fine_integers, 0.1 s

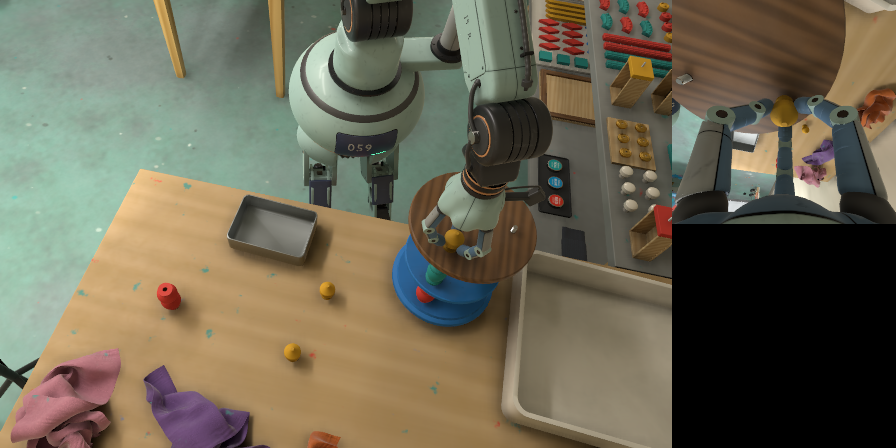R 462 53 279, 0 0 -100, 83 -55 0, 26, tips 0 -22 146, 20 10 146, -15 11 146. Base. Camera 828 -226 962, -51 12 -85, 13 99 6
46183,5283,27913,27660,14846,23,2613,0,-2190,14591,2001,1015,14626,-1545,1081,14551,0,0,0

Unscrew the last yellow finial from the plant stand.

46183,5485,27913,22972,21402,32,1092,0,-1010,14094,610,-305,13826,-681,587,14139,-9,6,1
